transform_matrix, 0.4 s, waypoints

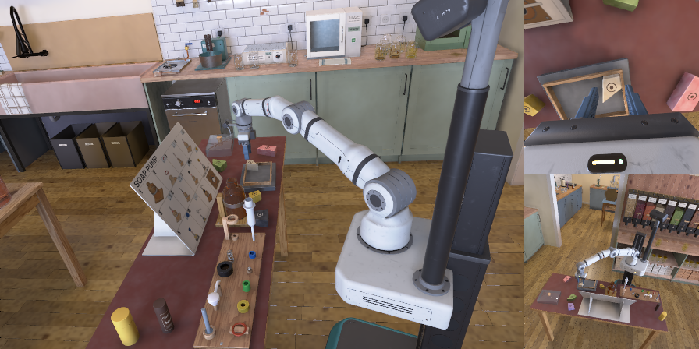R 708 -375 100, 0 0 -100, 26 -96 0, 44. Base. Camera 2 897 850, 39 -77 -51, -91 -40 -9
matrix: 0.964 0.265 0.000 0.708 0.265 -0.964 0.002 -0.375 0.000 -0.002 -1.000 0.100; gripper: 0.044
base: 0.000 0.000 0.000

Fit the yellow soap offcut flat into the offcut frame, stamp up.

matrix: 0.964 0.265 -0.001 0.709 0.265 -0.964 0.002 -0.375 0.000 -0.002 -1.000 0.115; gripper: 0.060
